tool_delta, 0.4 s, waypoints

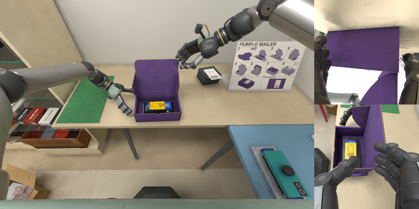R 111 297 487, -73 67 11, -4 -21 98, 26, tips 0 -22 145, 23 21 147, 0 21 147, -23 21 147. L -136 538 466, 77 59 -24, 30 -1 95, 126, tips 0 73 145, 23 -71 147, 0 -71 147, -23 -71 147. Base. Head 0 50. Camera 594, 0 77 64, 100 0 0

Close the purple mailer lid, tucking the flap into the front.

R577526557497487498501t500500500i500501500m500499500r500500500 L497500508500500500499t500501500i500500500m500500500r500500500
